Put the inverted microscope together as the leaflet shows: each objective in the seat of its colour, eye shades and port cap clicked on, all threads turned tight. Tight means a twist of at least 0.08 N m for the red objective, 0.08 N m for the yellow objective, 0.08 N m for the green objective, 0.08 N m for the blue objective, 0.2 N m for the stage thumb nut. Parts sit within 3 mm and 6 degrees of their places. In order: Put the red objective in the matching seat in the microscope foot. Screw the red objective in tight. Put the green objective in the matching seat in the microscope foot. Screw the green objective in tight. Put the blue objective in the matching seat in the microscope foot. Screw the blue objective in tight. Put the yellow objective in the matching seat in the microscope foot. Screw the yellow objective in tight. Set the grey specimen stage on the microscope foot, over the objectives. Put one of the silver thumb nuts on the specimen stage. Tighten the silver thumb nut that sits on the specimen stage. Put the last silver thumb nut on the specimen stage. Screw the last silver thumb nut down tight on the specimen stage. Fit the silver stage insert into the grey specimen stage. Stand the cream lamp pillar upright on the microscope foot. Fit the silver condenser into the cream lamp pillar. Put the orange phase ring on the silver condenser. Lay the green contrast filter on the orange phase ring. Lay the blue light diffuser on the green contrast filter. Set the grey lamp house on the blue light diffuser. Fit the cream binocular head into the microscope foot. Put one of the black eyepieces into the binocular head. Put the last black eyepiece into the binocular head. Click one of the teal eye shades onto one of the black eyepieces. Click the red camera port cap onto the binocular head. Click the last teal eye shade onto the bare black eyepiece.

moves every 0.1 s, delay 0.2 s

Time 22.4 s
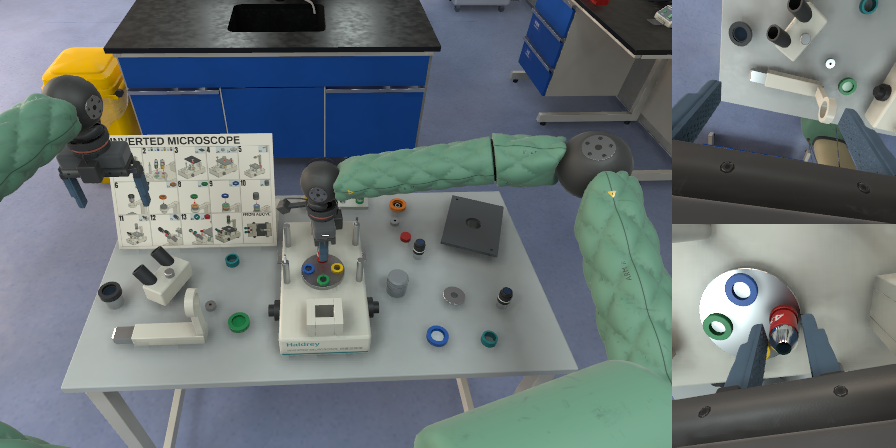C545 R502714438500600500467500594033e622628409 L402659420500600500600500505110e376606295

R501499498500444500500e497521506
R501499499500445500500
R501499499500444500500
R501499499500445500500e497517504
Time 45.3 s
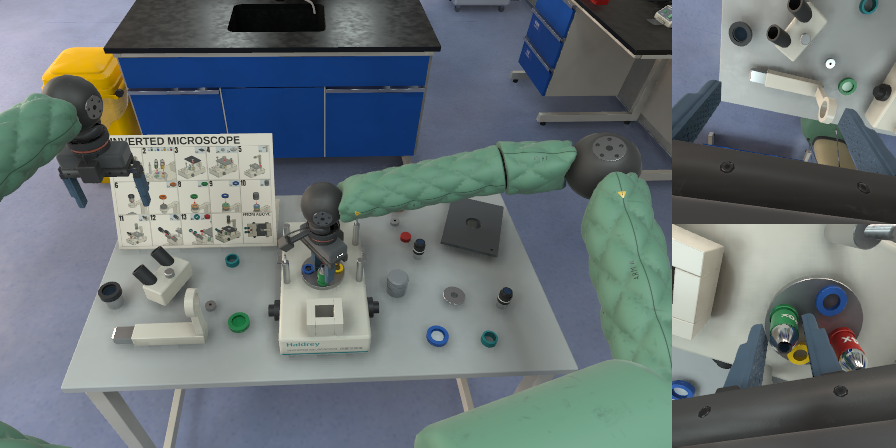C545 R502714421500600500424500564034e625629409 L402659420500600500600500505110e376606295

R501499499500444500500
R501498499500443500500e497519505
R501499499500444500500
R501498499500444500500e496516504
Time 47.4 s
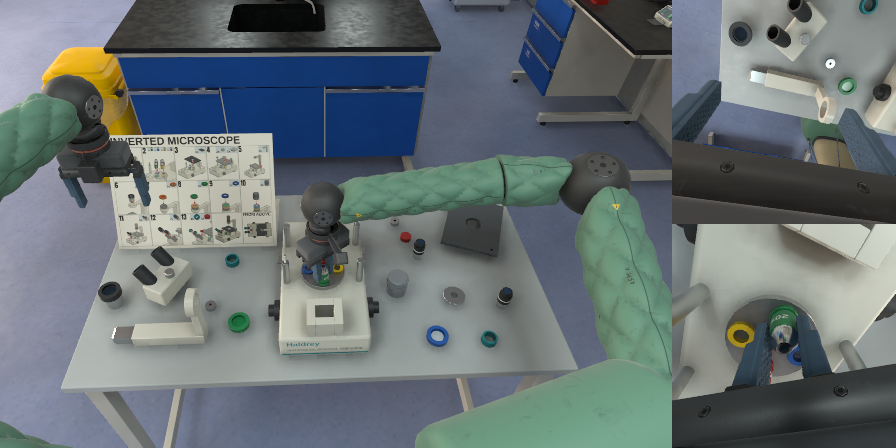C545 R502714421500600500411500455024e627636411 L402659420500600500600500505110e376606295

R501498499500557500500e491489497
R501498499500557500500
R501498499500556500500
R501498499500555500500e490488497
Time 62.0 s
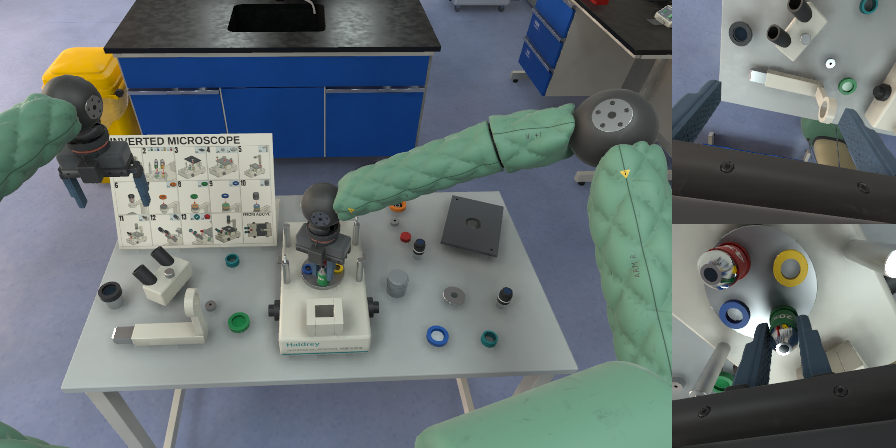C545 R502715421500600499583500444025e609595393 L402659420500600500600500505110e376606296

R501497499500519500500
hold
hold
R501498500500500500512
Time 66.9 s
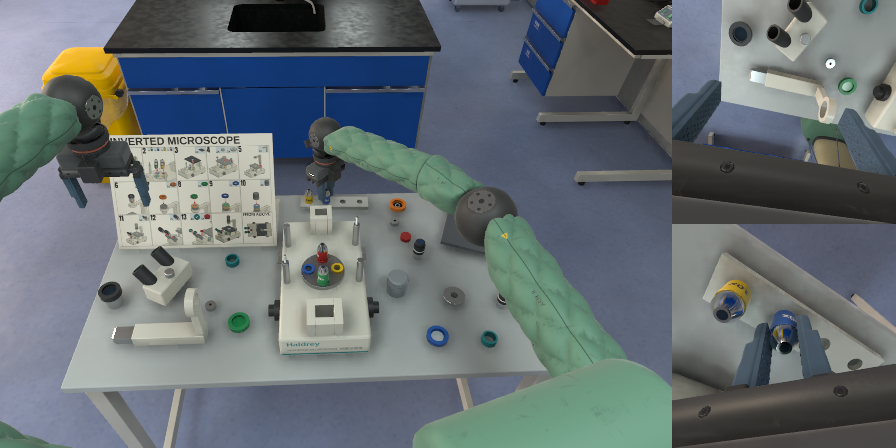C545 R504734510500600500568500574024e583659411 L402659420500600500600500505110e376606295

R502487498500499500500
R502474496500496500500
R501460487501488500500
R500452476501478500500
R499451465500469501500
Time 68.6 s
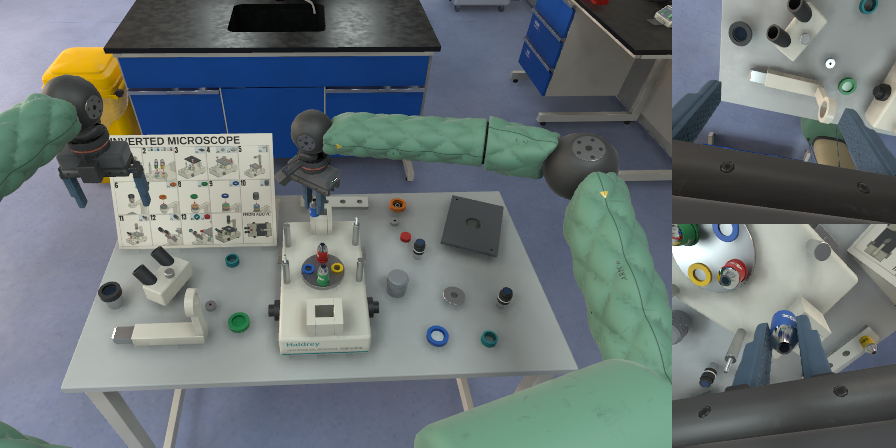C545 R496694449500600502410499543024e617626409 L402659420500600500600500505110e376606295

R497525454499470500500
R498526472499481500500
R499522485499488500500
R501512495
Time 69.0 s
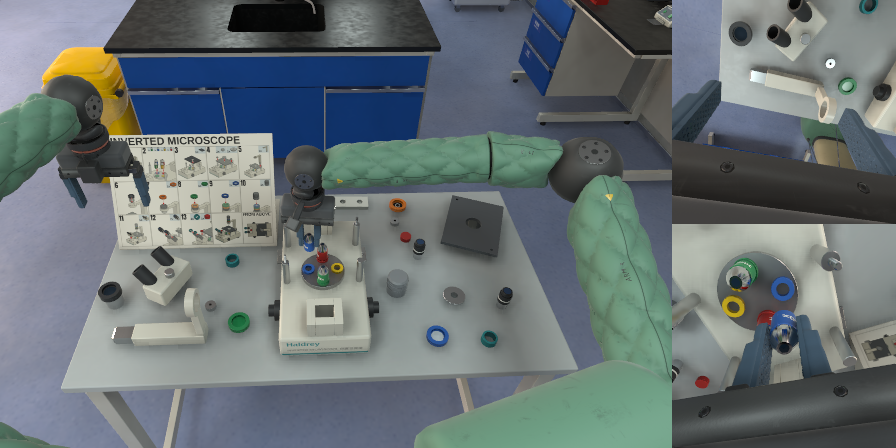C545 R494704430500600501400500500024e619631410 L402659420500600500600500505110e376606295

hold
hold
hold
R501499499
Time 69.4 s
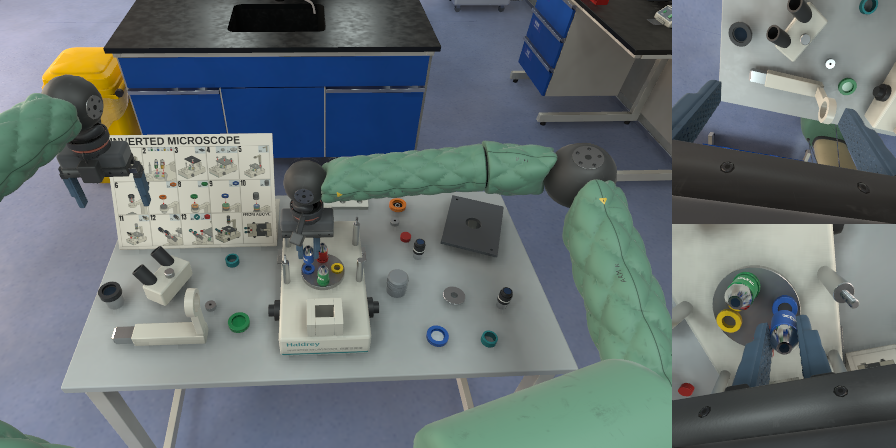C545 R494707429500600500400500497024e619633411 L402659420500600500600500505110e376606295

R500501499
R500503499
R501503499
R501503499
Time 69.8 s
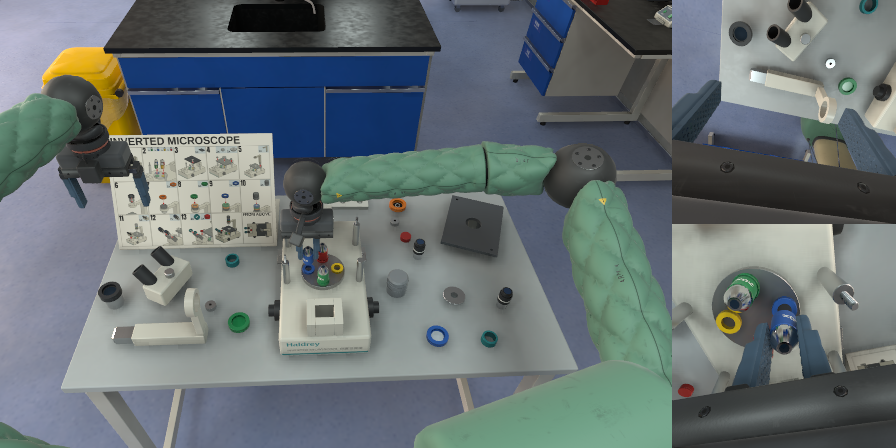C545 R494708429500600500400500497024e618633411 L402659420500600500600500505110e376606295

R501503499
R501503499
R501503499
R501503499
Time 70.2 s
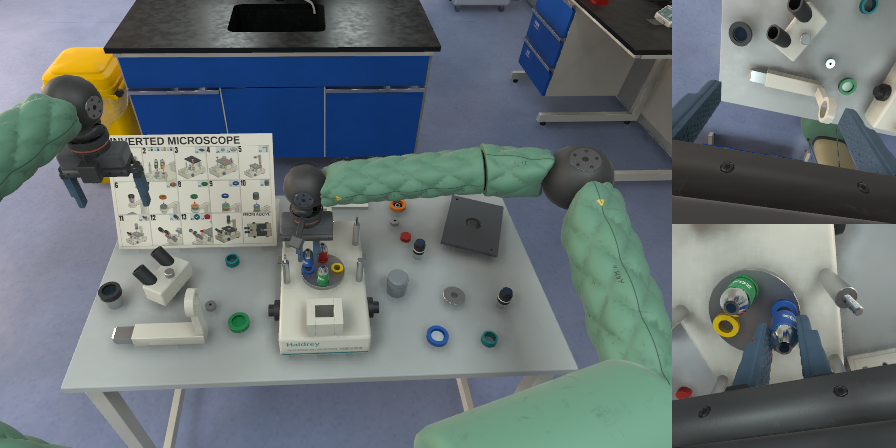C545 R494710429500600500400500497024e618635411 L402659420500600500600500505110e376606295

R501503499
R501503499
R501504499
R501504499
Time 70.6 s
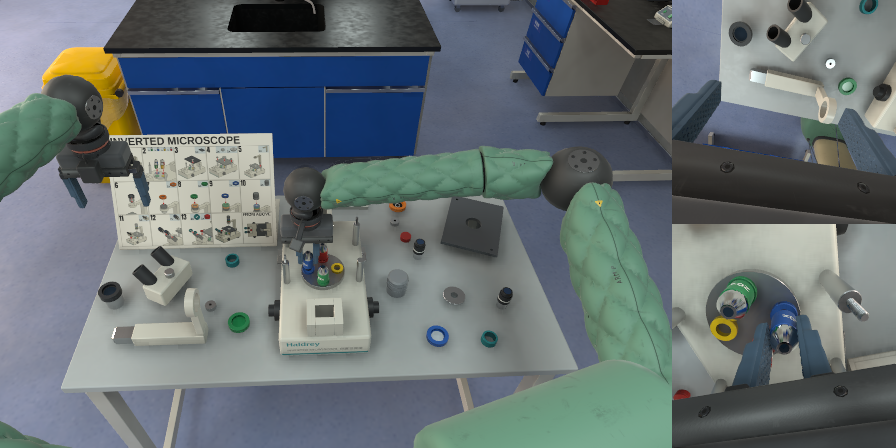C545 R493712429500600500400500497024e618636411 L402659420500600500600500505110e376606295

R501503499
R501501499
R501500499
hold
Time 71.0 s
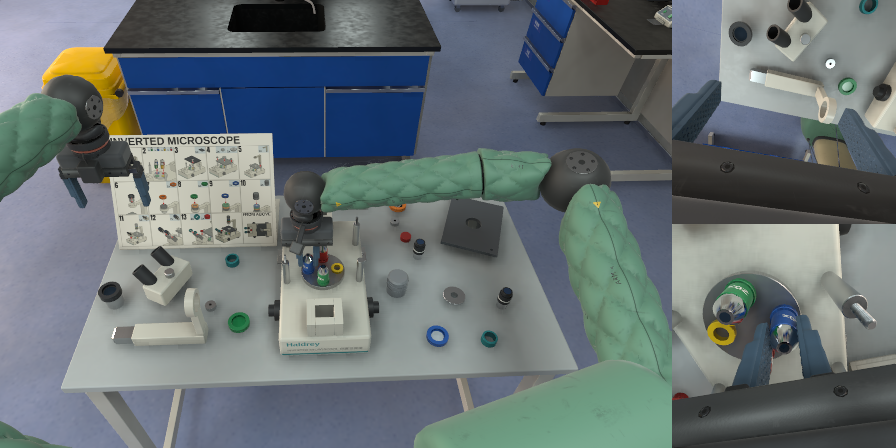C545 R494714429500600500400500497024e618637412 L402659420500600500600500505110e376606295

hold
R501500499500512500500
R501500499500526500500e491497499
R501500499500540500500
R501500499500550500500
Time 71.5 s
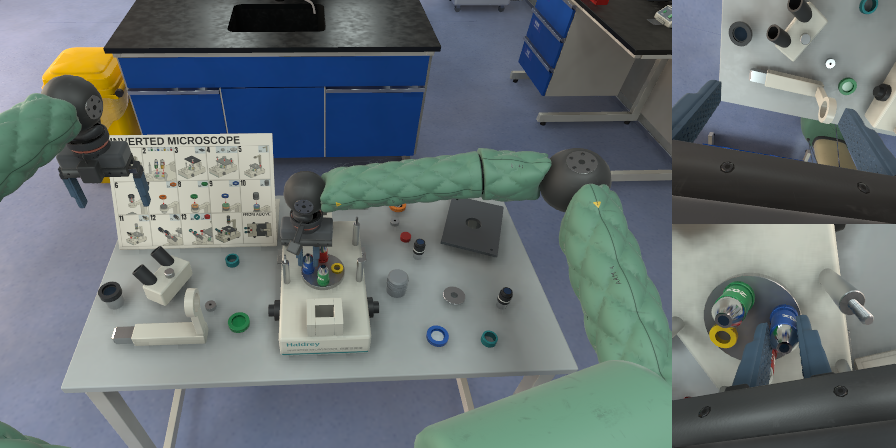C545 R494714429500600500401500514024e617635411 L402659420500600500600500505110e376606295

R501500500500555500500
R501500500500555500500e489489497
R501500500500556500500
R501500500500556500500
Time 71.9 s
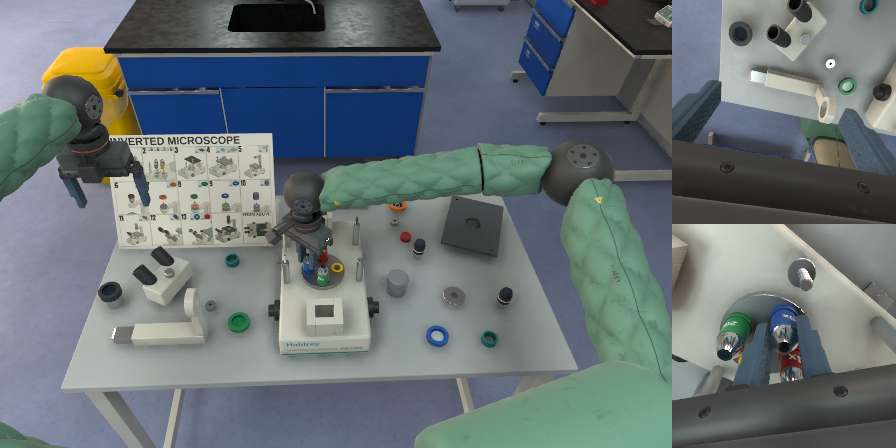C545 R493714429500600500437500577024e616630410 L402659420500600500600500505110e376606295

R501500500500556500500e488488495
R501500500500555500500
R501500500501555500500
R501500499501556500500
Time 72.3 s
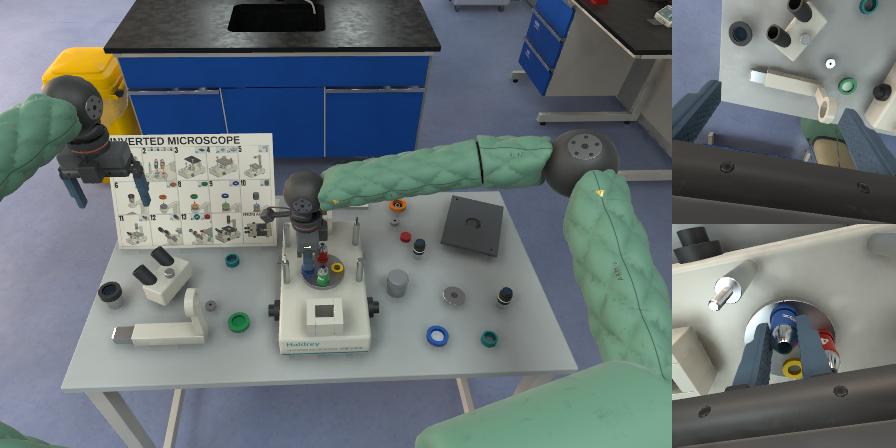C545 R493714429500600500511500599024e613622407 L402659420500600500600500505110e376606295

R501500499501556500500e485485493
R501500499500556500500
R501500499501555500500e483483491
R502500499501556500500
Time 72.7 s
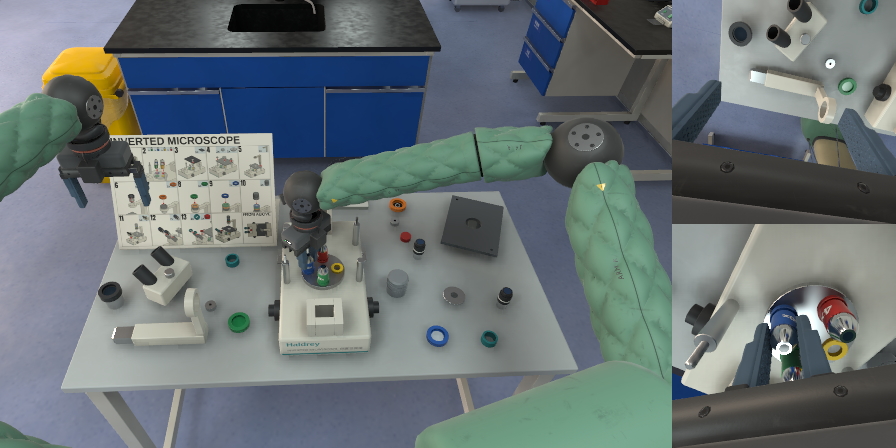C545 R493714430500600500579500562024e610614404 L402659420500600500600500505110e376606296

R501500499500554500500e481483490
R501500499500554500500
R501500499501554500500
R501500499501554500500
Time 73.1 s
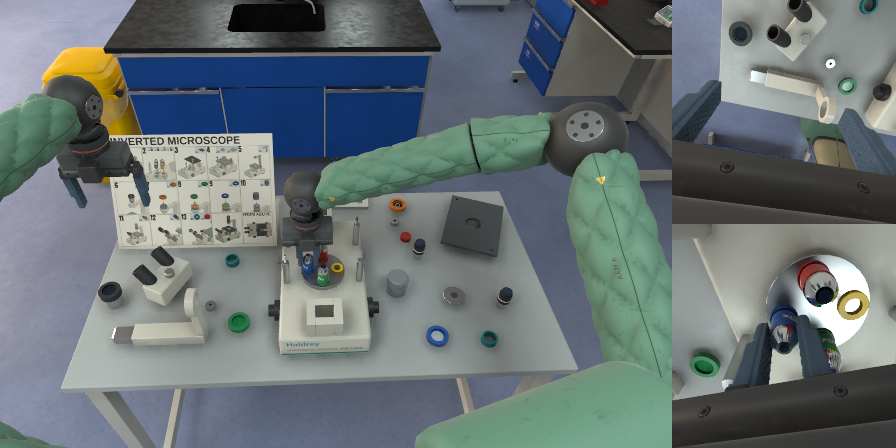C545 R494714430500600500599500486024e605604399 L402659420500600500600500505110e376606295

R501500499500555500500
R501500499500556500500e473481484
R501500499501555500500
R501500499501554500500
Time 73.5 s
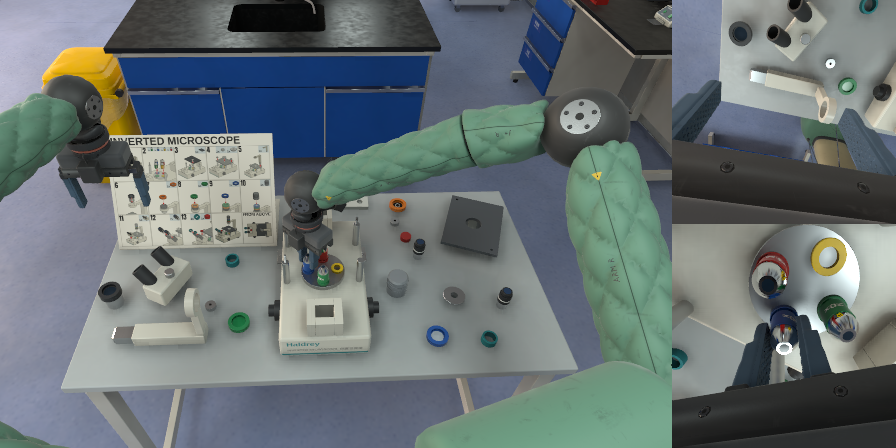C545 R494714430500600500560500420024e598595392 L402659420500600500600500505110e376606296

R501500499500544500500
R501500499500533500510
R501500499501518500500
hold
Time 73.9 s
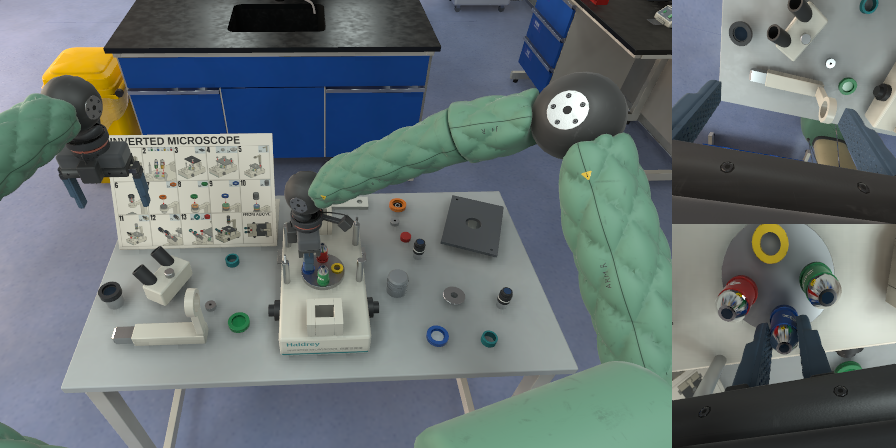C545 R494714429500600500500500400024e589586385 L402659420500600500600500505110e376606296

hold
R501497499500498500500
R501497499500487500500
R501497499500474500500
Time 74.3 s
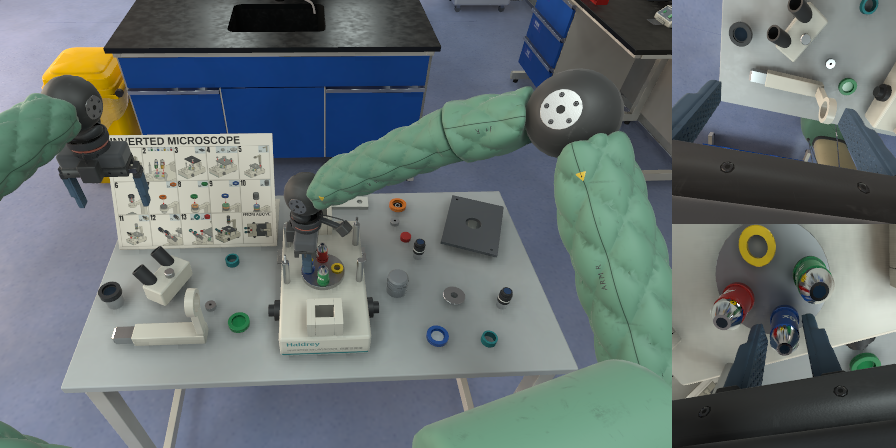C545 R494714429500600500496500400034e588585384 L402659420500600500600500505110e376606296

R501498499500460500500
R501499499500451500500
R501499499500446500500
R501499499500445500500
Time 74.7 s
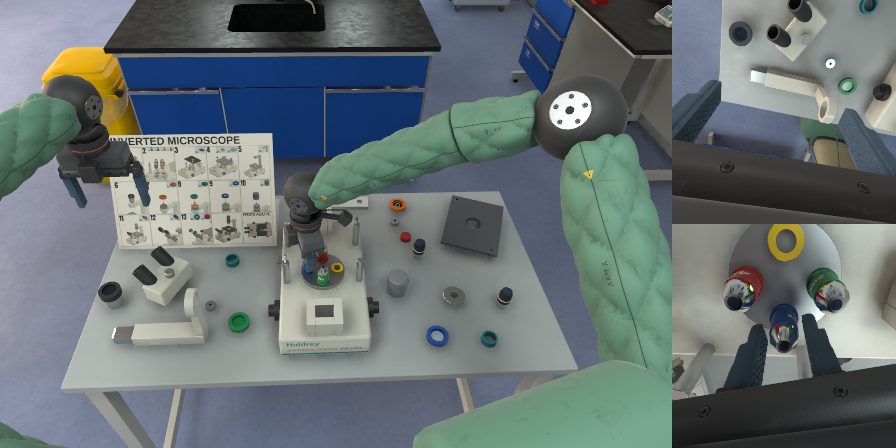C545 R493714429500600500546500411034e595592390 L402659420500600500600500505110e376606296

R501499499500446500500
R501499499500445500500
R501498499500444500500
R501499499500445500500e507530516
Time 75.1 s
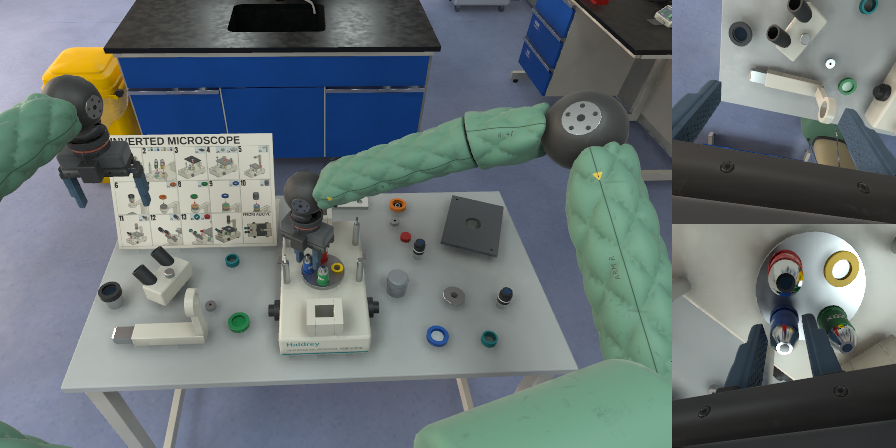C545 R493714430500600500596500471034e604603398 L402659420500600500600500505110e376606295

R501499499500445500500
R501499498500446500500
R501498499500445500500
R501499499500444500500e503526511
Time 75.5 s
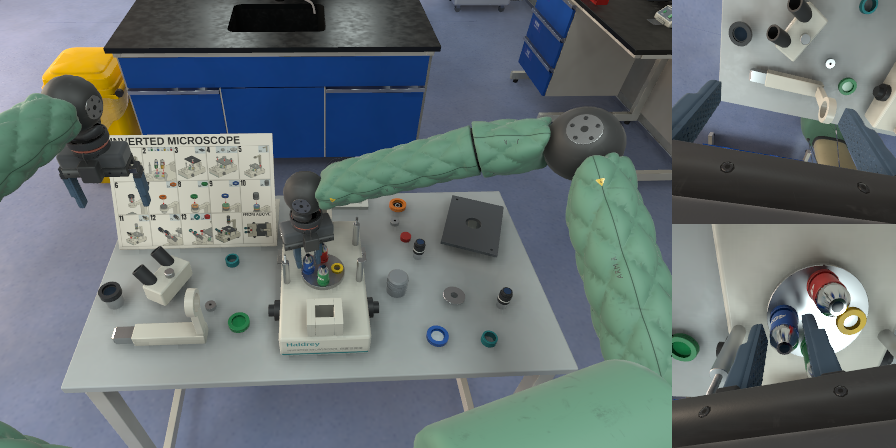C545 R494714430500600500583500556034e609612403 L402659420500600500600500505110e376606295

R501499499500445500500
R501498499500446500500
R501499499500445500500
R501499499500446500500e500523508
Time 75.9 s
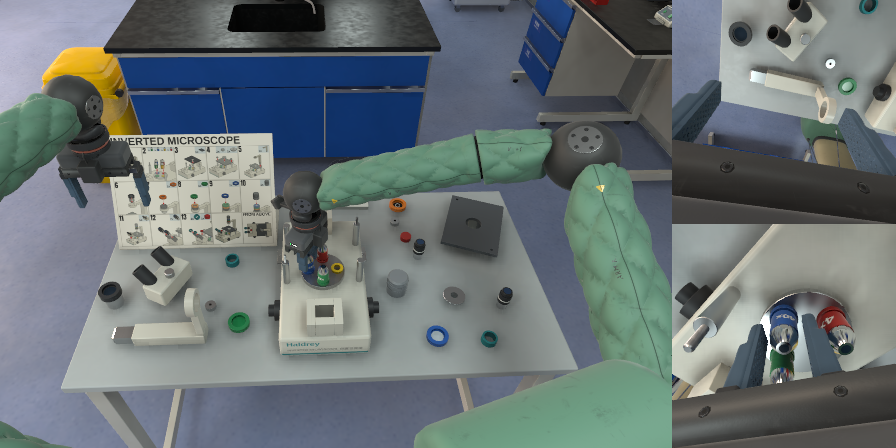C545 R493714430500600500527500596034e613621407 L402659420500600500600500505110e376606295

R501499498500444500500
R501499499500444500500
R501499499500445500500e499523507
R501498499500446500500
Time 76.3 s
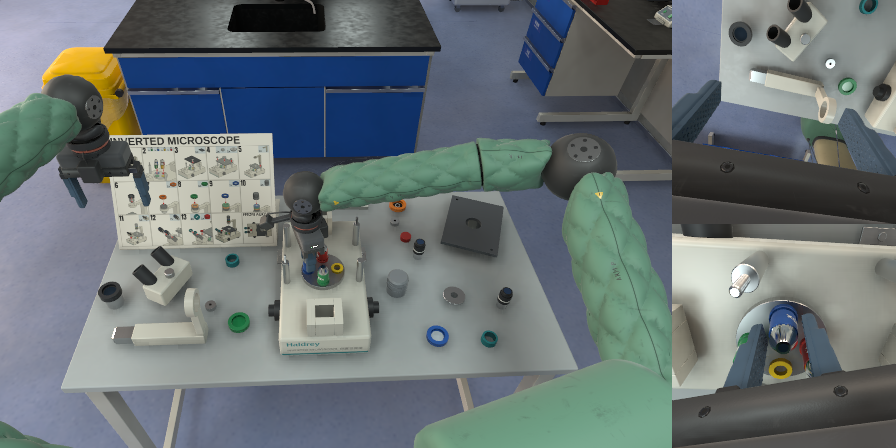C545 R493714429500600500450500586034e616629410 L402659420500600500600500505110e376606295

R501498499500445500500e497518505
R501499499500445500500
R501499499500446500500
R501499499500445500500
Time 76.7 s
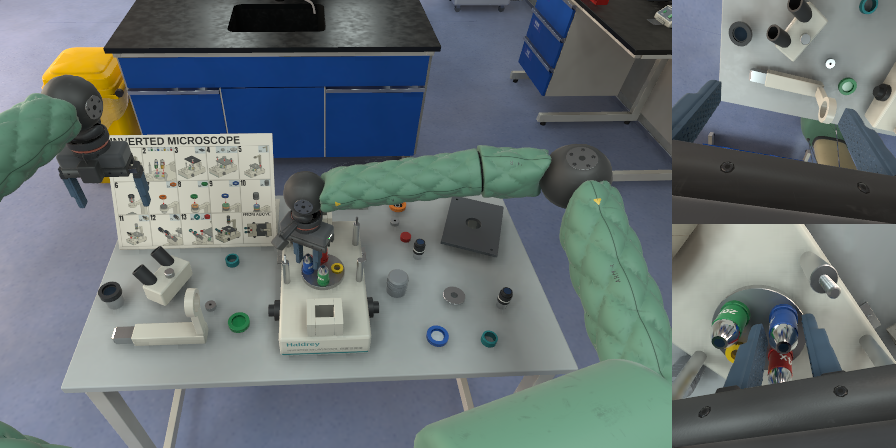C545 R493714430500600501403500525034e617635411 L402659420500600500600500505110e376606295

R501498499500446500500e496515503
R501498499500445500500
R501498499500446499500
R501499499500446499500
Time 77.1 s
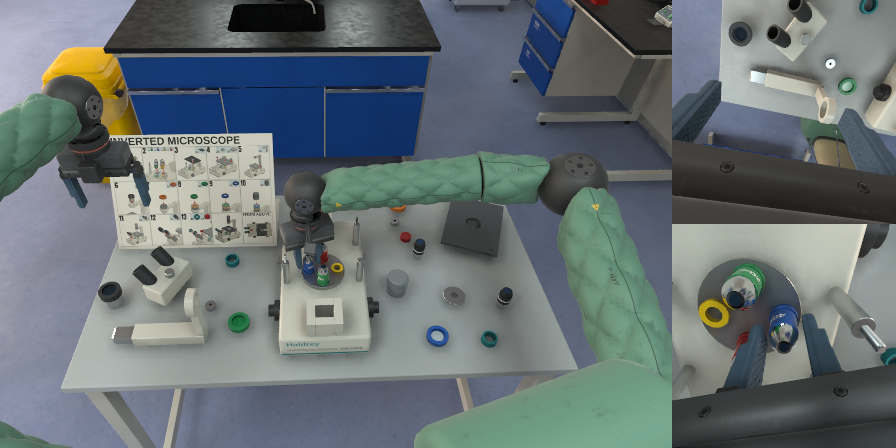C545 R493714430500600500420500441034e618640412 L402659420500600500600500505110e376606295

R501499499500455500500e496511502
R501499499500468500483
R501498499500483500500
R501498498500494500500
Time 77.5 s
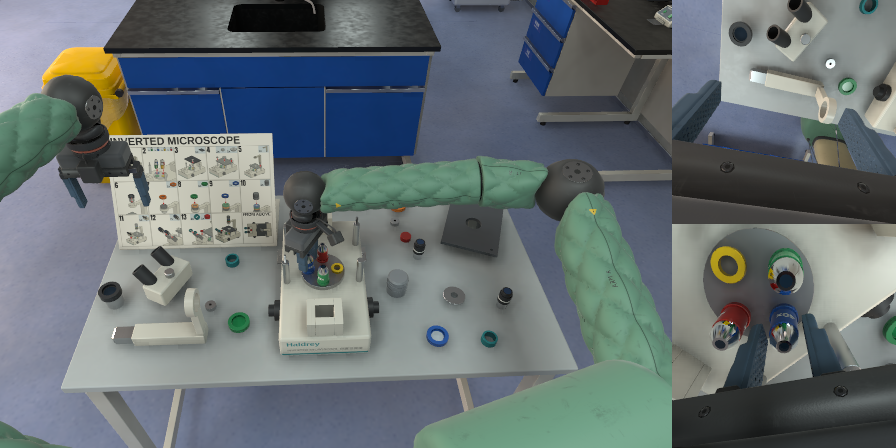C545 R493714430500600500465500406034e619644413 L402659420500600500600500505110e376606295

hold
R502499499
hold
hold
R502499499500500500504
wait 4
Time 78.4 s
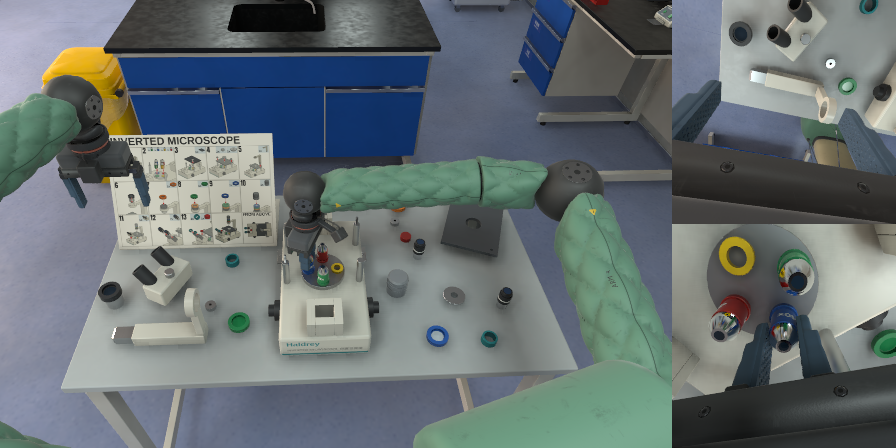C545 R493714430500600500467500406024e619644413 L402659420500600500600500505110e376606295

R502499499500513500500
R502499499500527500500
R502499499500541500500
R502499499500550500500
R502499499500555500500e493491498
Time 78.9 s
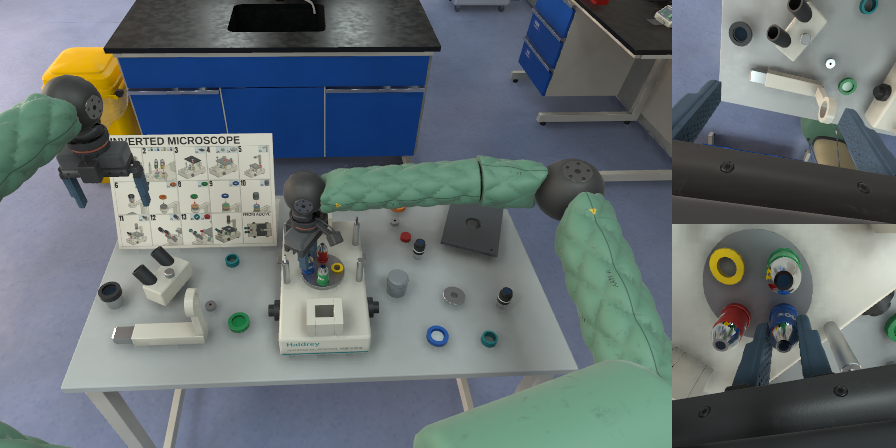C545 R493714430500600500438500422024e618643413 L402659420500600500600500505110e376606295

R501499499501555500500
R501499498501555500500
R501499498500555500500
R501499498500556500500e491492498
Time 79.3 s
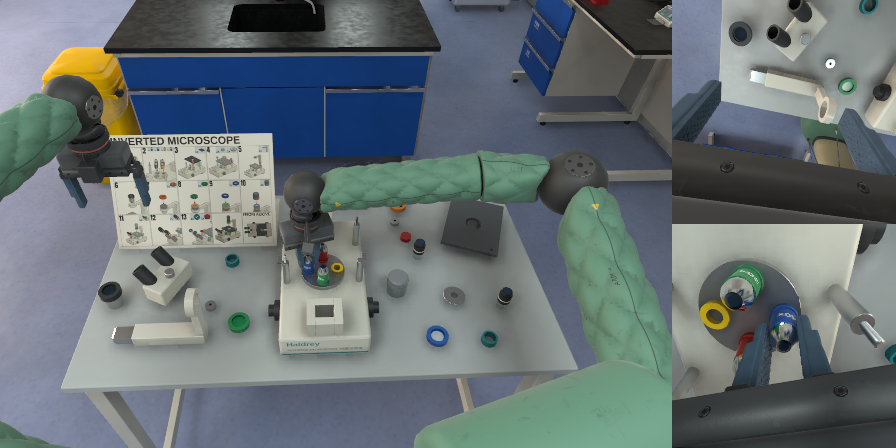C545 R494714430500600500401500489024e618638412 L402659420500600500600500505110e376606295

R501499498500556500500
R501499499500555500500e491489497
R501499499500554500500
R501499499501556500500
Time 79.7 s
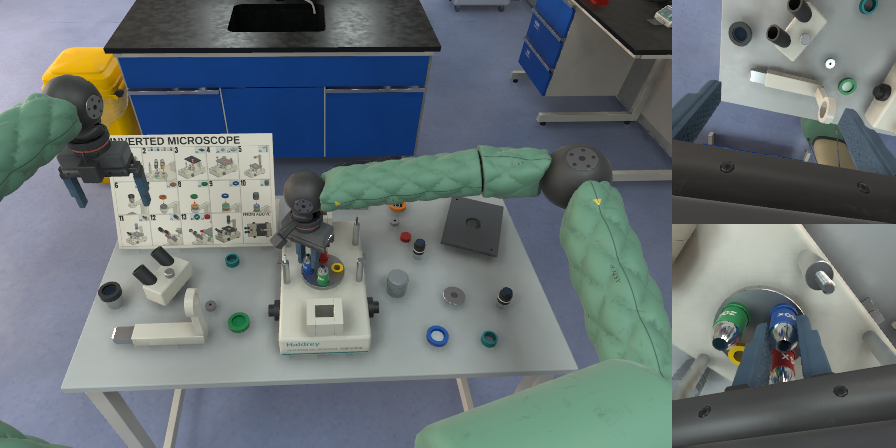C545 R494714430500600500422500563024e616632410 L402659420500600500600500505110e376606295

R500499499501554500500e490489496
R500499499500555500500
R500499499501555501500
R500499499501556500500e488486494
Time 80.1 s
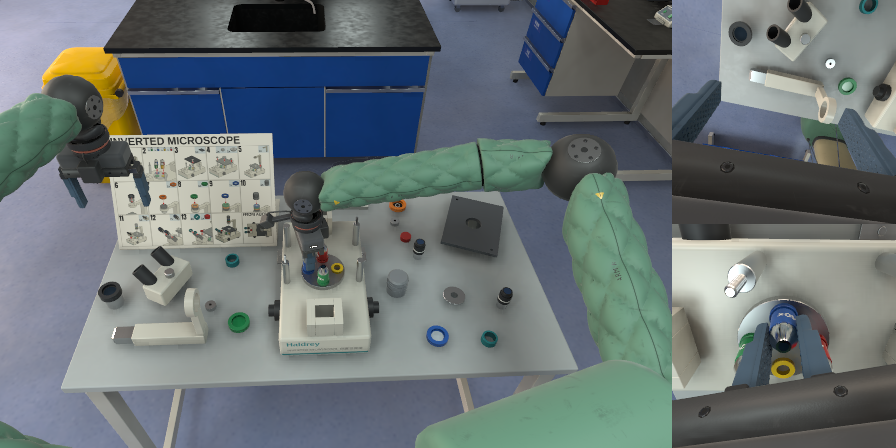C545 R494714429500600500491500600024e614625408 L402659420500600500600500505110e376606295

R500499500501555500500
R500499500501555500500e486484493
R500499500501556501500
R500499500501555500500
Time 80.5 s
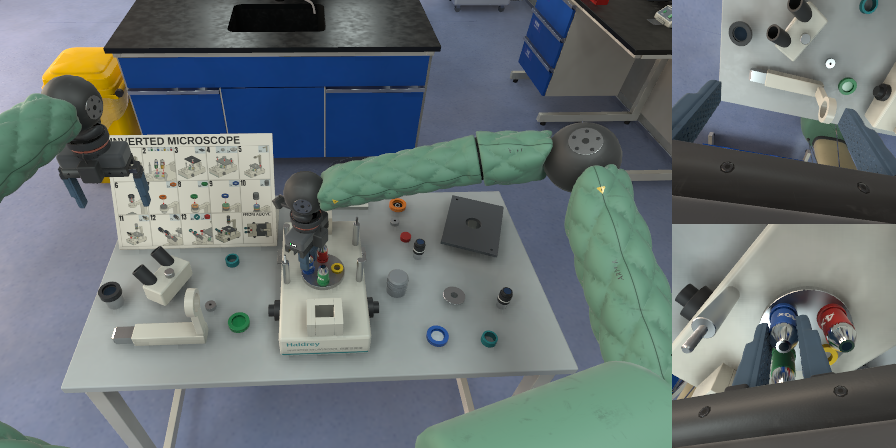C545 R494714429500600500565500576024e611617405 L402659420500600500600500505110e376606295

R501499500501554500500e483483491
R501499500501555500500
R501499500501555500500
R501499500501555500500
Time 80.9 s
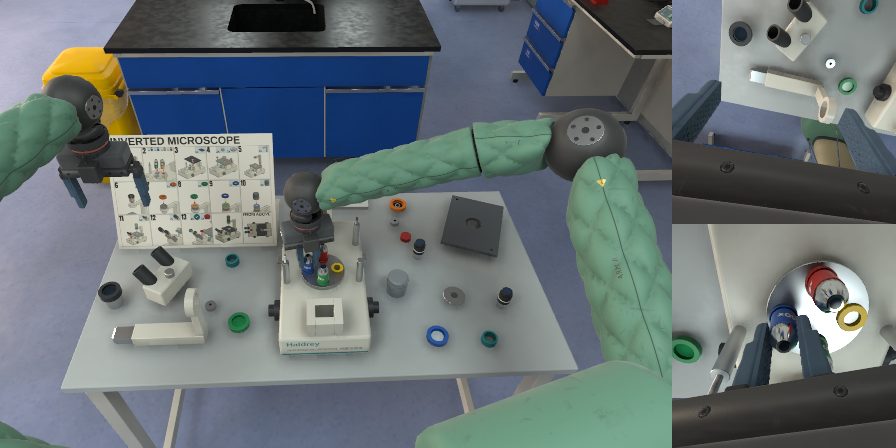C545 R494714429500600500600500507024e607608401 L402659420500600500600500505110e376606295

R501499500501554500500e477481486
R501499500501555500500
R501499500501555500500
R502499500501556500500
